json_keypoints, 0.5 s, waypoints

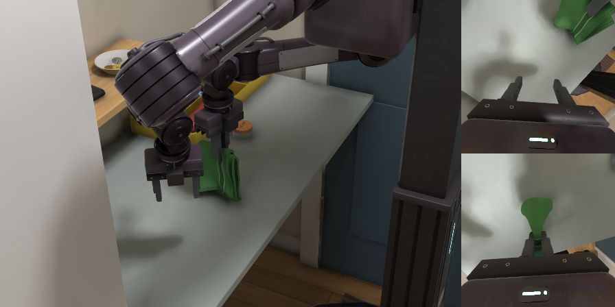R 354 36 122, 0 0 -100, -26 -97 0, 11. L 345 233 143, 15 -21 -97, -82 -57 0, 65. Base. Camera -323 1167 995, 42 -72 -55, -88 -48 -3
{"right": {"points": [354.7, 36.1, 242.3, 358.5, 51.2, 122.3, 350.3, 20.8, 122.3]}, "left": {"points": [327.5, 258.5, 259.0, 310.0, 208.5, 143.1, 380.0, 257.2, 143.0]}, "base": [0.0, 0.0, 0.000]}

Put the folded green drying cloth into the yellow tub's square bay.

{"right": {"points": [354.9, 36.9, 280.3, 358.3, 50.5, 160.3, 350.7, 22.5, 160.4]}, "left": {"points": [327.5, 258.4, 258.9, 310.1, 208.4, 143.1, 380.0, 257.0, 142.9]}}
